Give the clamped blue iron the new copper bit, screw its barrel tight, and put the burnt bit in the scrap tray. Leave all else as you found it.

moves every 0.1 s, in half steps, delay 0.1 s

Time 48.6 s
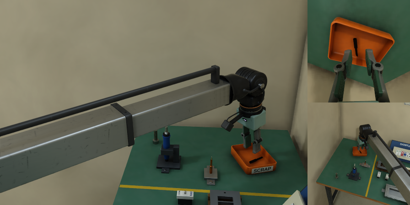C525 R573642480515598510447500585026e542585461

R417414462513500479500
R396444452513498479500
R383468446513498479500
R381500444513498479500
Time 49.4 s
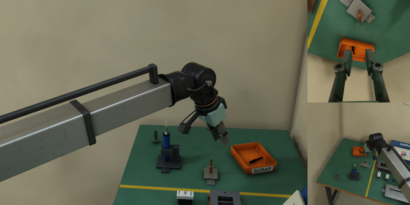C525 R543634466536590523446500584026e499587438

R481590491
R493564496502498494500
R498536499
hold
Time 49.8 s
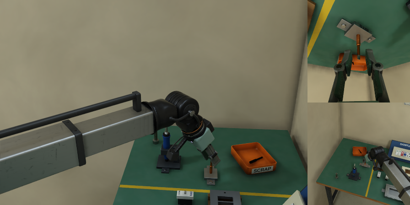C525 R539647465542587527445500584026e494598435

hold
hold
hold
R500500500500500500474
hold
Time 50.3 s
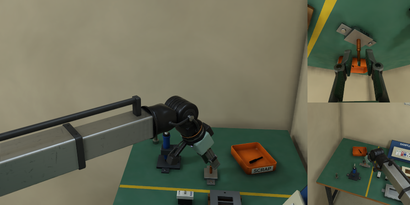C525 R539648464542587527445500583026e494599435

hold
hold
hold
hold
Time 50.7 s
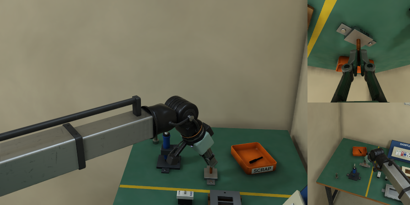C525 R539648464542587527445500583004e494599435

R499482502
R499452502
R488416508500496500500
R470390516500492500500
R448382529500490500500
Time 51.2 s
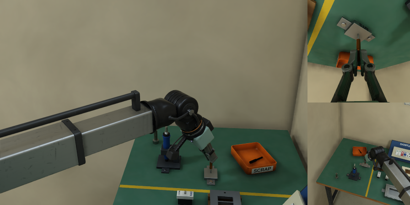C525 R538640465542587528444500583004e493590436

R426386539500488500500
R410396549500488500500
R400404554500488500500
R395414557502488501500
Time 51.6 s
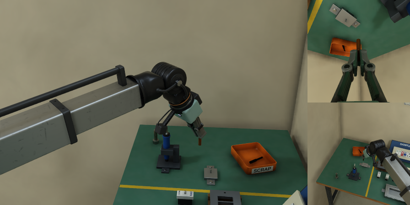C525 R527622471540587530439501579004e482574440

R396424555502488501500
R408442547502490501500
R426466539500492500500
R451486526500494500500
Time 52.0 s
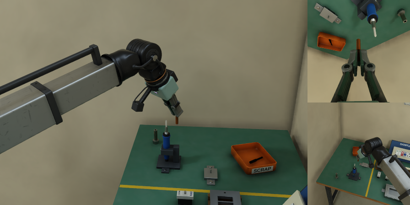C525 R511610480538587533434500575004e470565445

hold
hold
hold
hold
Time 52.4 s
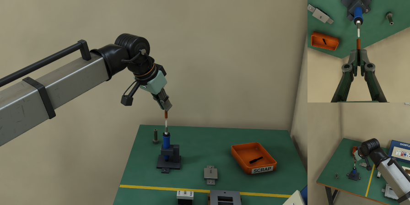C525 R506609482537587533433500574004e467565447

R500506503
R502510504
R502514504
R502514501
R500514500
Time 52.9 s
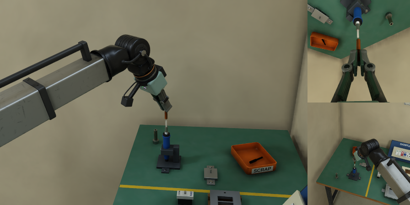C525 R506611483537587533433500574004e467567447

R500514500
hold
hold
hold
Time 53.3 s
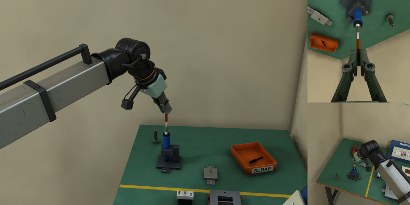C525 R506613483537587533433500574004e467568447

hold
R500512500
R500522500
R500530500
R500526500
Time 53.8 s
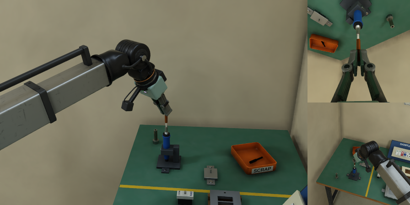C525 R506615483537587533433500574004e467570447

R500518500
hold
hold
hold
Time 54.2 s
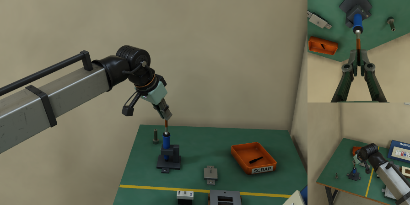C525 R506617483537586534433500574004e467572447

R500504500500500500524
hold
hold
hold
hold
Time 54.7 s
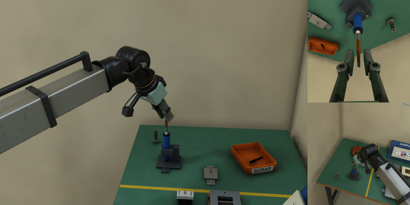C525 R506618483537586534433500574030e467573447

hold
R500480500499500502506
R499446502496498505500
R497416513492496509500
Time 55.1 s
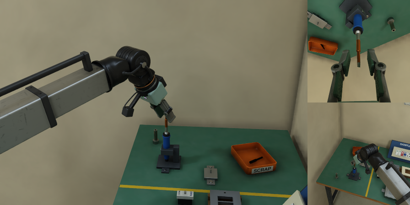C525 R506617483537587533433500574036e467570447

R492406530485494514500
R487436555481494518500
R481492576477494520500
R478546589476494522500
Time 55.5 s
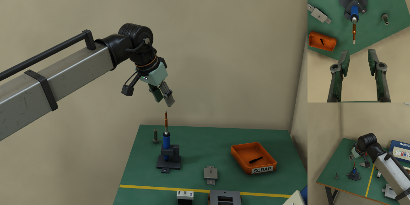C525 R505604488529592528430501572036e471558458

R478578592477492523500
R478594589477492523500
R479600585477492523500
R480608578477492523500
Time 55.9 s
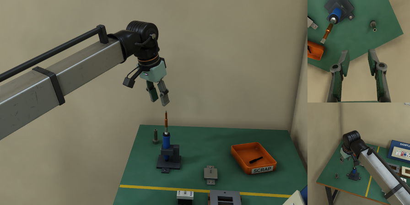C525 R501616502517597516428501569036e476566477

R483614568479492521500
R488612550480494520500
R490602533481494518500
R496578517485496514500
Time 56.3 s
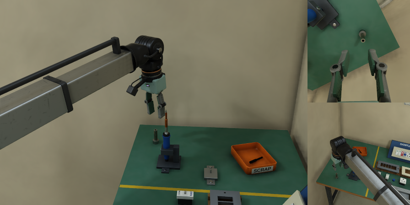C525 R499634513505600505425500566036e480581492

R496546507
hold
hold
R500502500
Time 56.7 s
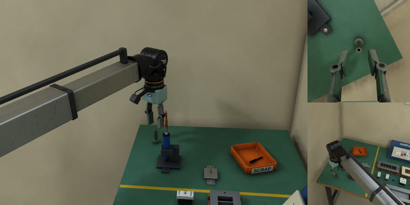C525 R498641514500600500424500565036e482586495

hold
R500506500
R500540500
R500576500
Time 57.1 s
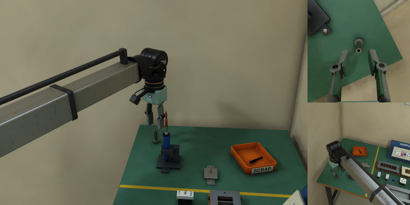C525 R498643514500600500424500565036e482587495

R500594500
R500588500
R500558500
hold
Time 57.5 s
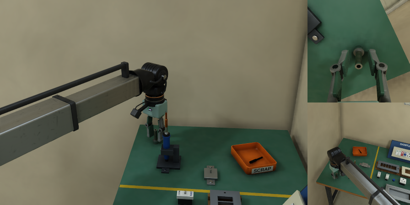C525 R498657514500600500424500565036e482599495

hold
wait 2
R500500500500500500464
hold
hold
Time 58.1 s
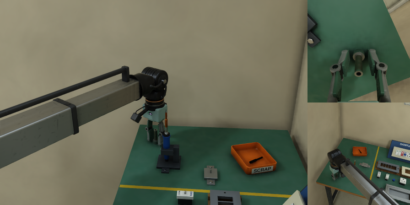C525 R498658514500600500424500565034e482601495

hold
hold
hold
R500484500500496500500
R500458500500490500500
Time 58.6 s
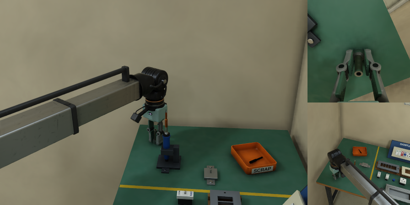C525 R498658514500600500424500565019e482600495

R501424493500480500500
R502394486500468500500
R508380473500460500500
R511374460500454500500
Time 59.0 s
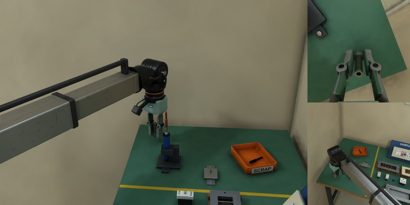C525 R498646513500600500417500555019e482588494

R516380442500454500500
R519386429500452500500
R523394419500452500500
R524398412500452500500
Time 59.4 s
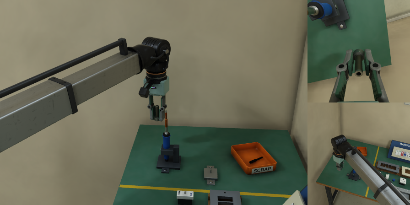C525 R501627504500600500405500532019e484571484

R525406410500454500500
R522414413500458500500
R522432423500464500500
R517458438499472502500
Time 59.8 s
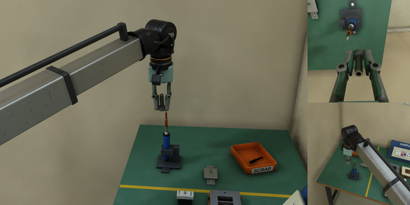C525 R505611490500600501400500507019e487558471

R513480458497480500500
R507492477
hold
R501500498500498500500
